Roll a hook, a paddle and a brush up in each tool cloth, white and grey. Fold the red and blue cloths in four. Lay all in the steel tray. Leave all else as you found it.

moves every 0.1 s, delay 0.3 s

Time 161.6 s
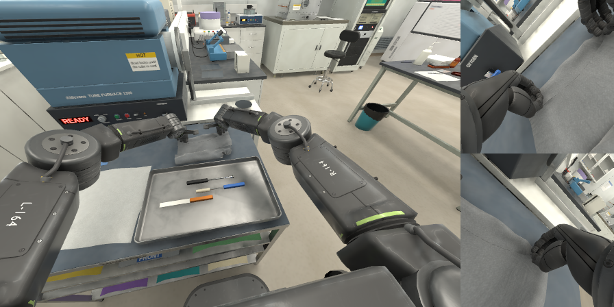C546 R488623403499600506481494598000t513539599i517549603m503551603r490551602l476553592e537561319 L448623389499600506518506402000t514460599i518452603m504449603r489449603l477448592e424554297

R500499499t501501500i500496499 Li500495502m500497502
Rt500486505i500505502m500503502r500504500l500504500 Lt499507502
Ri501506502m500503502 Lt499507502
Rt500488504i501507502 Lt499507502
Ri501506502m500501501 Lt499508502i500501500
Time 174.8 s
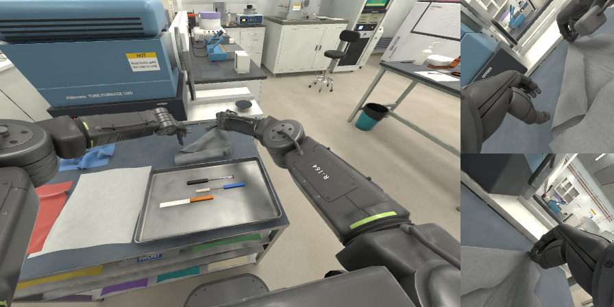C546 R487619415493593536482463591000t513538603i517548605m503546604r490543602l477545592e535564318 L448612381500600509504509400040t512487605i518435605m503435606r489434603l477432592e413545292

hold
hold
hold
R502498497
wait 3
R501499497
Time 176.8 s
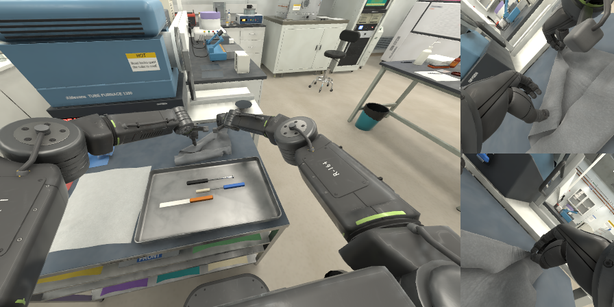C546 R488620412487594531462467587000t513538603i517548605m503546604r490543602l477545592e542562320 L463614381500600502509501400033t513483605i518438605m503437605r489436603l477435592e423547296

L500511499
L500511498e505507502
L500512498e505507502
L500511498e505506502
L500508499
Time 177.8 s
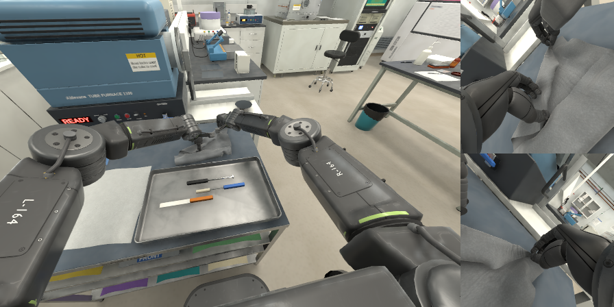C546 R488620412486594529459467585000t512538603i517548605m503546604r490543602l477545592e544563320 L466622381500600500510500400034t513484605i518437605m503438605r489436603l477435592e428552298

hold
hold
R500499497
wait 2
Lt500498500i500502500m500502500r500503500l500501500
R500498496 L500499499t500494499i500503500r500507500l500506500
L500499500t501489498i499505499m500503499l500506500
Lt501486497i499507499m500504499r500505500l500506500
R500499497 L500499500r500503500
L500499500t500493498i500504499m500503499r500503500l500503500
L499499500t500496499i500503499m500503499r500503500l500503500
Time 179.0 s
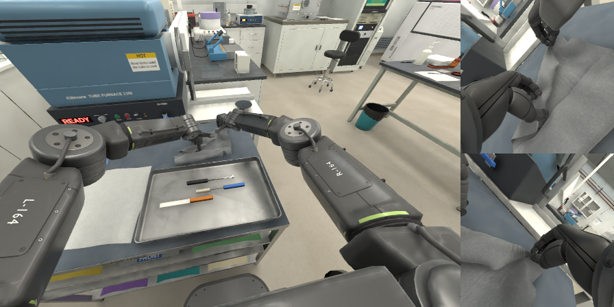C546 R488620412486594529459467585000t512538603i517548605m503546604r490543602l477545592e544563320 L466623381500600500510500400026t513479604i518440605m503440605r489442603l477440592e428552298

L499499500i500503500m500503500
L499500500t500498500r500502500l500502500
L500500500t500498500i500502500m500502500l500502500
L500500501t500497500i500503500m500502500r500503500l500503500
Lm500503500
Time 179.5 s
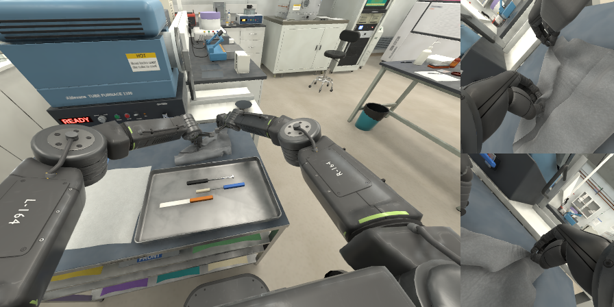C546 R488620412486594529459467585000t512538603i517548605m503546604r490543602l477545592e544563320 L465622382500600500510500400009t514467602i517447604m504445604r489447603l477445592e428552298

Lt500497499i500503499r500503500l500502500
Lt500497499i500503499m500503500l499502500
Lr500502499l499502500
hold
Lt500497500m500501500l500501500
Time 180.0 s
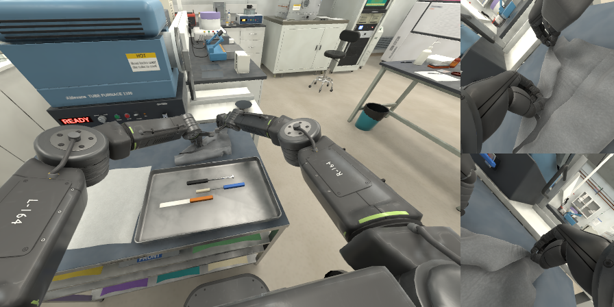C546 R488620412486594529459467585000t512538603i517548605m503546604r490543602l477545592e544563320 L465623382500600500510500400003t514465602i517450604m504448604r489450603l477448592e429553298

Li500502500r500501500l500501500
Lt500497499i500503500m500501500l500501500
Lt500496499i500504499m500502500r500502500l500502500
hold
Li500504499l500502500
Lt500495498m500502499r500501500
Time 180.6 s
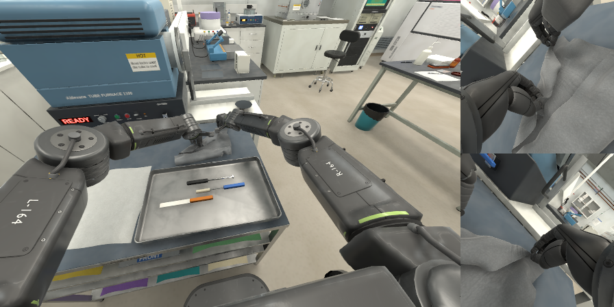C546 R488620412486594529459467585000t512538603i517548605m503546604r490543602l477545592e544563320 L465623382500600500510500400000t514463602i517451604m504450604r489453602l477451592e429553298

Li500505498r500501500
Ll500501500
Lr500501500
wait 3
L499496499
L498492499
L497489500
L497488500
L497487500
L497487500
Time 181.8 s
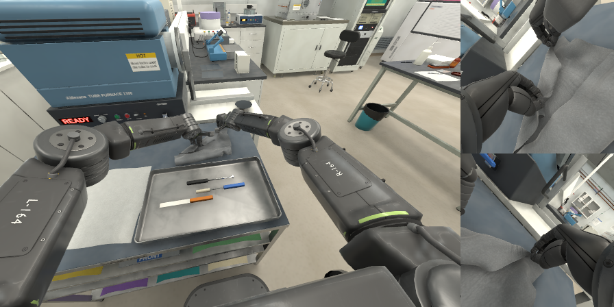C546 R488620412486594529459467585000t512538603i517548605m503546604r490543602l477545592e544563320 L465622382500600500510500400000t514463602i518451604m503452604r489455602l477454592e429553298

L497487500
L497488500
L497488500
L497488500
hold
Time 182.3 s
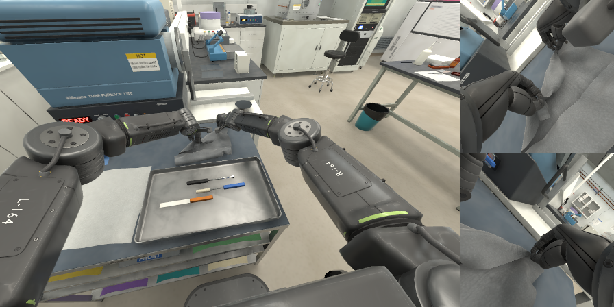C546 R488620412486594529459467585000t512538603i517548605m503546604r490543602l477545592e544563320 L464618383500600500510500400000t514463602i518451604m503452604r489455602l477454592e427550298

hold
L500497499
hold
hold
hold
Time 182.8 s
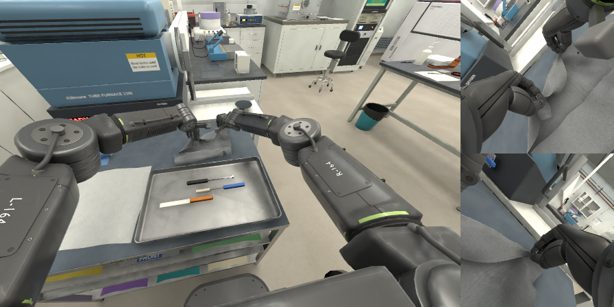C546 R488620412486594529459467585000t512538603i517548605m503546604r490543602l477545592e544563320 L463614383500600500510500400000t514463602i518451604m503452604r489455602l477454592e427549298

R501497496499501499500 L496498502502500500500
R501496495499503499500 L491497505503499500500
R501494494498505499500 L487497508504499500500
R500494493498506499500 L486497509505499500500
R501494493498506499500 L485497509505499501500
R501494493498506499500 L485497509505499501500
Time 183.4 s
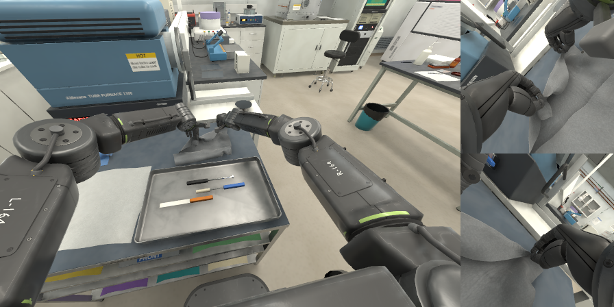C546 R488620411486595529460468586000t512538603i517548605m503546604r490543602l477545592e544562320 L462614384500600501510501400000t514463602i518451604m503452604r489455602l477454592e426549298

R501494493498506499500 L485497509505499501500
R501494493498506499500 L486497509505499500500
R501495495498505499500 L487499509506499500500e502503502
R500496496499504500500 L489502509506499501500
R500498497499503500500 L490504509506500501500i500505499
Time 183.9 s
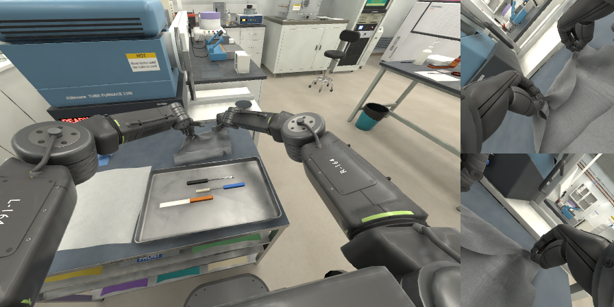C546 R488618410490596527467471590000t513538603i517548605m503546604r490543602l477545592e545560320 L456613389499600508511508401000t514463602i518451604m503452604r489455602l477454592e425550297

R500499498499503500500 L491505509506500501500
R501499498499503500500 L492506509505500501500
R500499498500503499500 L492506509505499501500
R500499498500503499500 L492506509505499501500
R500499498500504500500 L492506509506499501500
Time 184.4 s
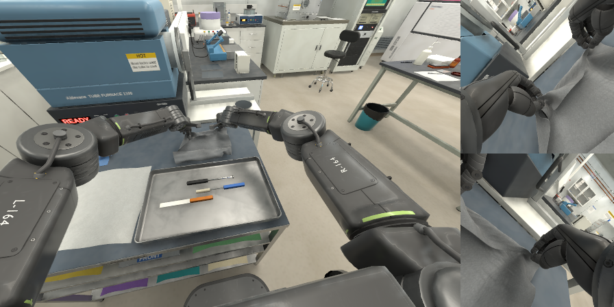C546 R488617409492596526471473592000t513538603i517548605m503546604r490543602l477545592e545558320 L452614393498599515512515402000t514464602i518451605m503452604r489455602l477454592e425551297

R501499498499504500500 L492506508506499501500
L492505508506499501500
R501499498500502500500 L494503505
L496502503
L498500500501500500500
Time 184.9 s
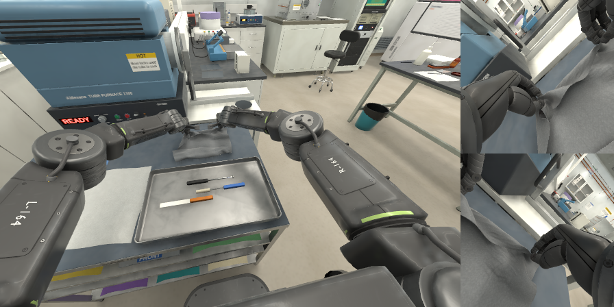C546 R488617409493597525475474593000t513538603i517548605m503546604r490543602l477545592e544558320 L449616397497598521513522403000t514464602i518451605m503452604r489455602l477454592e427555298

hold
hold
hold
hold
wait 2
R501499499
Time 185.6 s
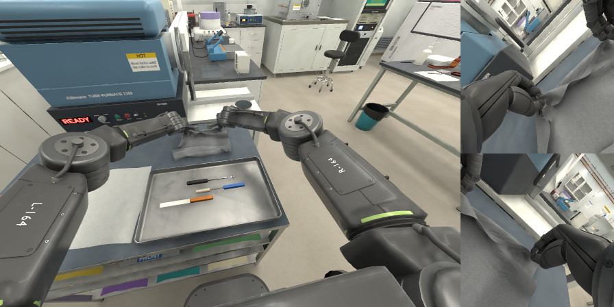C546 R489617409494596526477474594000t513538603i517548605m503546604r490543602l477545592e543558320 L448617399497597524513524404000t514464602i518451605m503452604r489455602l477454592e427557298

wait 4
R501492495499500500500 L501493495
R502485492498500499500 L501488491499500500500
R503479490497500499500 L501482488
R504477489497500499500 L502481486498500500500
R504475489497500499500 L502480486498500500500
